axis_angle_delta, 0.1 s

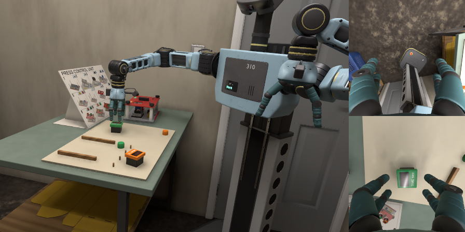R 424 -436 888, 0 0 -100, 56 83 0, 69, tips 19 -43 131, 19 42 131, -19 42 131, -19 -42 131. L 301 300 1091, 0 0 -100, 48 -88 0, 112, tips 19 66 131, 19 -66 131, -19 -66 131, -19 66 131. Base. Camera 894 606 1237, -59 -76 -28, -80 59 9

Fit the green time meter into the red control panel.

right position: 0.1 -0.1 -1.0; gripper: 6.9; thumb: 0.0 0.0 0.0; index: 0.0 0.0 0.0; middle: 0.0 0.0 0.0; ring: 0.0 0.0 0.0
base: 0.0 0.0 0.0
